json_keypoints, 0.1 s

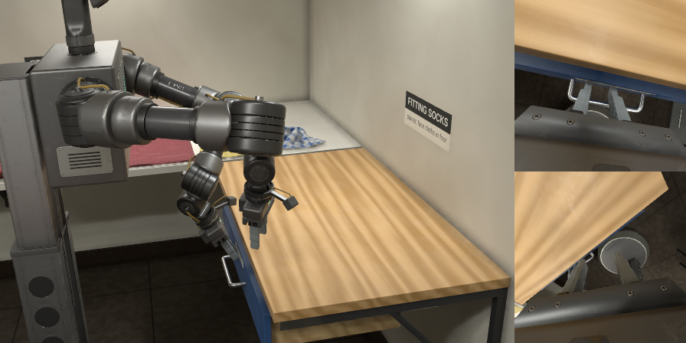R 427 -191 918, 0 21 -98, -45 -87 -18, 50. L 387 51 746, 49 2 -87, 4 -100 0, 31. Base. Camera 227 -1488 1608, 14 92 -37, 99 -17 -3
{"right": {"points": [426.9, -216.4, 1035.4, 442.5, -161.0, 924.5, 410.8, -221.7, 911.7]}, "left": {"points": [328.0, 49.2, 850.5, 388.1, 26.1, 746.2, 386.4, 76.6, 746.2]}, "base": [0.0, 0.0, 0.000]}

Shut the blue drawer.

{"right": {"points": [428.2, -215.8, 1034.9, 443.6, -160.5, 923.9, 412.0, -221.2, 911.2]}, "left": {"points": [339.9, 50.1, 847.3, 403.3, 27.3, 744.8, 401.5, 77.8, 745.0]}}
